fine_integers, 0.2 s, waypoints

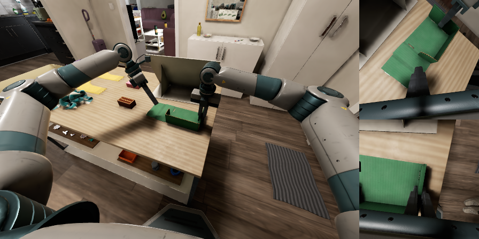R 600 -15 28, 0 1 -100, -18 -98 -1, 8. L 616 242 95, -5 -45 -89, -78 -54 32, 0. Base. Camera 134 17 497, 68 13 -72, 19 -98 0
60032,-1464,2845,-31206,2855,-20,841,61639,24163,9493,24220,-11734,2163,0,0,0,0

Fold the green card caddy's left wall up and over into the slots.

60004,-1644,2356,-31244,2871,7,425,63863,27983,9188,25557,-9167,1394,0,0,11,1
